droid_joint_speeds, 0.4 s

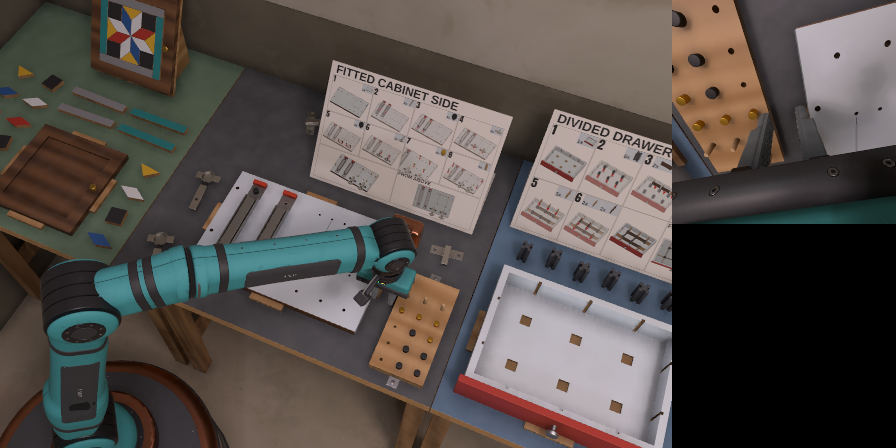R joints 62 12 90 1 78 -51, 398 -633 72, 1 1 -100, 20 98 1, 26. Camera -249 -678 1425, 51 11 -85, 21 -98 -1

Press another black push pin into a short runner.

[0.18, 0.14, -0.14, 0.00, -0.01, -0.18, 0.76]
